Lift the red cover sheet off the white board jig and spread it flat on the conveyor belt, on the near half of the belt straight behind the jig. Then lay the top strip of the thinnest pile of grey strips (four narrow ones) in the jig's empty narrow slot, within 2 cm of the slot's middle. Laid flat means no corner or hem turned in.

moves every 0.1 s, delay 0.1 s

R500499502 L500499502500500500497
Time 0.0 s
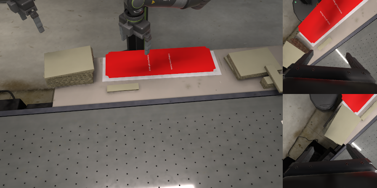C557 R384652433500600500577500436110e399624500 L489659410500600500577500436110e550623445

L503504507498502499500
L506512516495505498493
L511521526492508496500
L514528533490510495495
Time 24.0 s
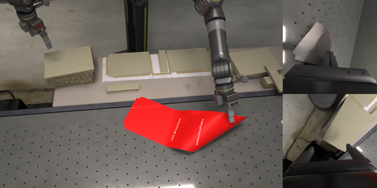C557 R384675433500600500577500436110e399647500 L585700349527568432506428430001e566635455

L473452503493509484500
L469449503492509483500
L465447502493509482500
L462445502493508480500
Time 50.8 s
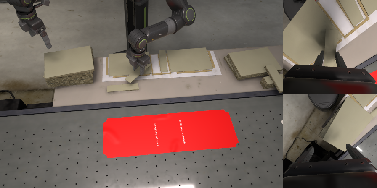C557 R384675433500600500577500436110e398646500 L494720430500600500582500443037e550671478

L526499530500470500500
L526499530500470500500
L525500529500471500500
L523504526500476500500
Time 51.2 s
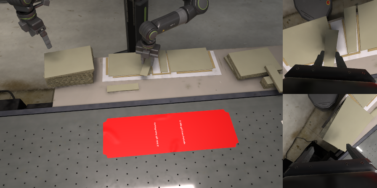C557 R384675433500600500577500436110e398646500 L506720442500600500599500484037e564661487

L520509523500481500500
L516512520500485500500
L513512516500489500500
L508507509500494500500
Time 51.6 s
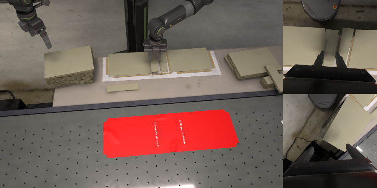C557 R384675433500600500577500436110e398646500 L513725451500600500600500508037e569657497

hold
hold
hold
hold
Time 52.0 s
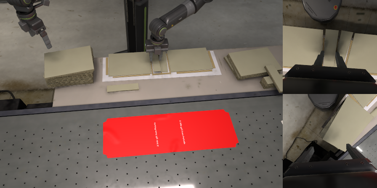C557 R384675433500600500577500436110e398646500 L514726451500600500600500510037e570657497

L499502502
L499505502
L500505501
L500503501
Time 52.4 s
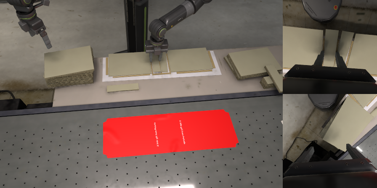C557 R384675433500600500577500436110e398646500 L514727451500600500600500510037e569658498

hold
hold
L499500501500500500510
hold
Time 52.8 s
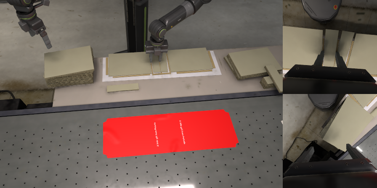C557 R384675433500600500577500436110e398646500 L514728451500600500600500510037e568659499

hold
L500500501
hold
hold
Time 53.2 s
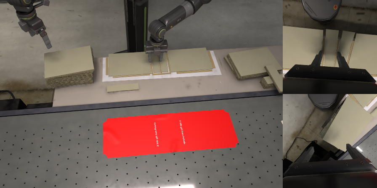C557 R384675433500600500577500436110e398646500 L514728451500600500600500510047e568659499

L501499501
L501490501
L500477501
L500465498
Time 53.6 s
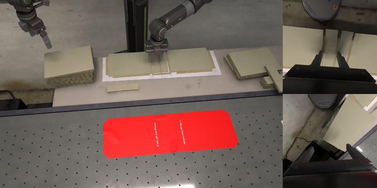C557 R384675433500600500577500436110e398646500 L514725451500600500600500510047e569657498

L500457495
L501455491
L501457489
L500466491
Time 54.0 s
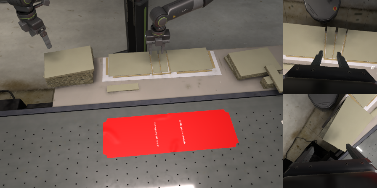C557 R384675433500600500577500436110e398646500 L514704447500600500600500510047e579630475

L500476494
L500487498
hold
hold
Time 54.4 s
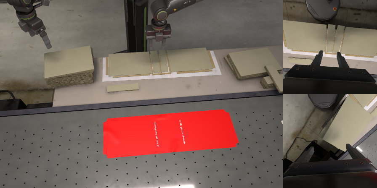C557 R384675433500600500577500436110e398646500 L514698445500600500600500510047e579616466

hold
hold
hold
hold
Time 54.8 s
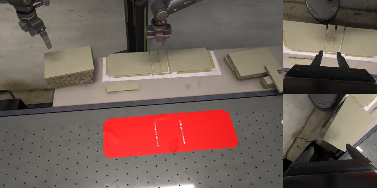C557 R384675433500600500577500436110e398646500 L514698445500600500600500510047e579616466

hold
hold
hold
hold
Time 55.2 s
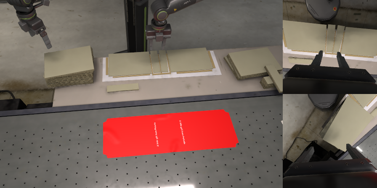C557 R384675433500600500577500436110e398646500 L514698445500600500600500510047e579616466

hold
hold
hold
hold
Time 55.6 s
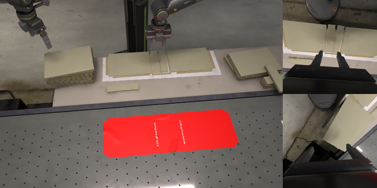C557 R384675433500600500577500436110e398646500 L514698445500600500600500510047e579616466

hold
hold
hold
hold
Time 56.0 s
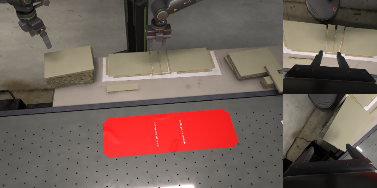C557 R384675433500600500577500436110e398646500 L514698445500600500600500510047e579616466

done
